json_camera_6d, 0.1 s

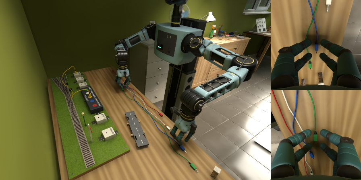R -88 -35 1048, -2 84 55, -92 20 -34, 18, tips 19 -17 131, 19 17 131, -19 17 131, -19 -17 131. L 211 222 667, -2 84 55, 86 -26 43, 18, tips 19 17 131, 19 -17 131, -19 -17 131, -19 17 131. Base. Camera 605, 3 -84 -55
{"right": {"position": [-0.088, -0.035, 1.048], "rotation": [0.393, 0.513, -0.763, -0.919, 0.198, -0.340], "gripper": 0.018, "thumb": [0.019, -0.017, 0.131], "index": [0.019, 0.017, 0.131], "middle": [-0.019, 0.017, 0.131], "ring": [-0.019, -0.017, 0.131]}, "left": {"position": [0.211, 0.222, 0.667], "rotation": [-0.508, -0.482, 0.714, 0.861, -0.263, 0.435], "gripper": 0.018, "thumb": [0.019, 0.017, 0.131], "index": [0.019, -0.017, 0.131], "middle": [-0.019, -0.017, 0.131], "ring": [-0.019, 0.017, 0.131]}, "base": [0.000, 0.000, 0.000]}

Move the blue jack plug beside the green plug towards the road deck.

{"right": {"position": [-0.088, -0.035, 1.048], "rotation": [0.393, 0.513, -0.763, -0.919, 0.198, -0.340], "gripper": 0.018, "thumb": [0.019, -0.017, 0.131], "index": [0.019, 0.017, 0.131], "middle": [-0.019, 0.017, 0.131], "ring": [-0.019, -0.018, 0.131]}, "left": {"position": [0.212, 0.239, 0.680], "rotation": [-0.507, -0.488, 0.710, 0.861, -0.255, 0.440], "gripper": 0.018, "thumb": [0.019, 0.017, 0.131], "index": [0.019, -0.017, 0.131], "middle": [-0.019, -0.017, 0.131], "ring": [-0.019, 0.017, 0.131]}, "base": [0.000, 0.000, 0.000]}
